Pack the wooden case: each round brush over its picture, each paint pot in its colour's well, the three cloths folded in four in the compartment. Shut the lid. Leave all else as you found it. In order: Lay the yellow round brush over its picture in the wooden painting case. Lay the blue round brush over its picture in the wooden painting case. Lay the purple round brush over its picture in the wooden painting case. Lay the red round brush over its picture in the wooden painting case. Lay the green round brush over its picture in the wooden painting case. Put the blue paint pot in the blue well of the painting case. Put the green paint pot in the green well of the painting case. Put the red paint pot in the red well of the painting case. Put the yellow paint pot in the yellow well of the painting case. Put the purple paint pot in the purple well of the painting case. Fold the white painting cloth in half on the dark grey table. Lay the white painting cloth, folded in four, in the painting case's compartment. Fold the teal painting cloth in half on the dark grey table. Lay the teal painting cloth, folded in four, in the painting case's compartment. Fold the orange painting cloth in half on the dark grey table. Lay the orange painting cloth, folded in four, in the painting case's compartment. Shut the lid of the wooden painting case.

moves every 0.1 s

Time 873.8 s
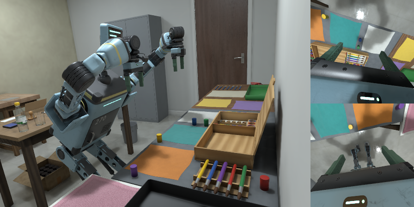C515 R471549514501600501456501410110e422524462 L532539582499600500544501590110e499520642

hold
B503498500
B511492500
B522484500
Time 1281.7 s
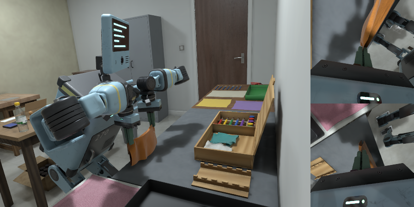C515 R465597459504600498425504566003e436543387 L487598505504600499403504522002e531545568

hold
hold
hold
hold
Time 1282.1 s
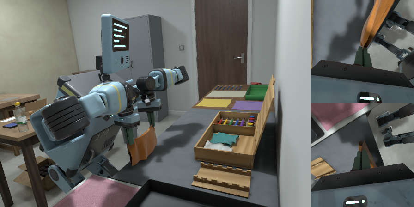C515 R465597459504600498425504566003e436543387 L487598505505600498403505522002e531545568

hold
hold
hold
hold
R501502499 L501502499501501501500
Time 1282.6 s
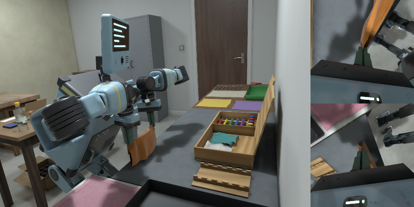C515 R465597459504600498425504566003e436543387 L487598505505600498403505522002e531545568

R502505499500500502500 L502505499501501502500
R503509498501500504500 L503509499501500504500
R505511498502500505500 L505512498502500506500
R508511497503500505500 L508512496502500506500
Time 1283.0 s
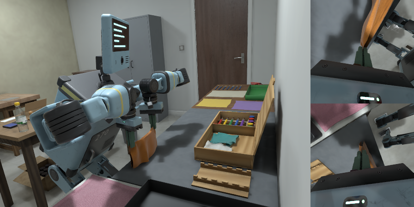C515 R466601458499600500425499566003e437546387 L488601505499600500403499523002e532549568

R510510495503500505500 L510510495502500505500
R511509495502500505500 L512508495502500505500
R512507495502500504500 L512507495502500504500
R513507495502500504500 L512507495502500504500
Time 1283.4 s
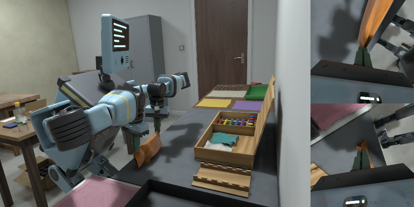C515 R471605456492600504425491565003e438551386 L493605502492600504403491523002e533554568

R512507494502500504500 L512507495502500504500
R512507495501500504500 L512507495502500504500
R512506495501500504500 L512507495502500504500
R512506495502500504500 L512506495502500504500
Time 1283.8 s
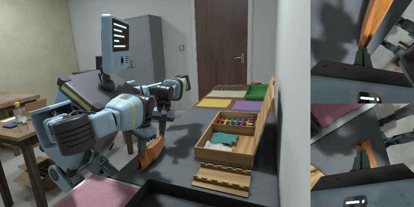C515 R476608453486599506426485565003e440554386 L497608500486599507404485523002e534558568

R512506494502500504500 L512506494502500504500
R512507495502500504500e504503502 L512507494501500503500
R512507495502500504500 L512507495501500503500
R512506495501500503500 L512507495502500504500
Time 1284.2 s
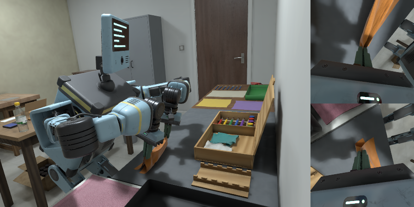C515 R482611450479597510427478564003e442557387 L503611497480597509405478522002e534561566

R512507494501500503500 L512507494502500504500
R512507494502500504500 L513506494502500504500
R512507495502500504500 L513506495502500504500
R512506495501500503500 L512507495502500503500
